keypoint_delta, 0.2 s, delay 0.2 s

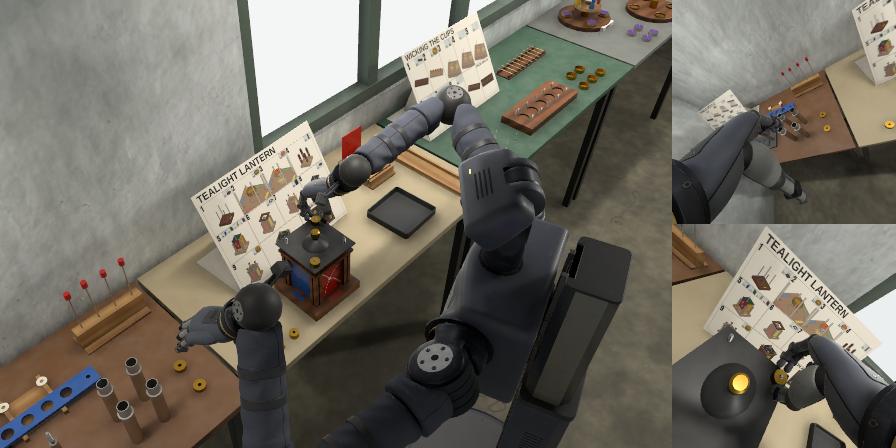R -52 1100 1140, -1 100 -1, -80 0 60, 27, tips 15 26 124, 24 68 125, 7 68 125, -10 41 66, -22 40 58. L -204 939 641, 0 100 0, 90 0 -44, 96, tips 15 12 123, 21 -106 124, 4 -106 125, -13 -107 122, -28 -104 102. Base. Camera 1287, 0 70 71, 100 0 0

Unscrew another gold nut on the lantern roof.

R499501499467499478537500525t500500500i499500500m500501500r500500500l501499501 L500500500 B500500500
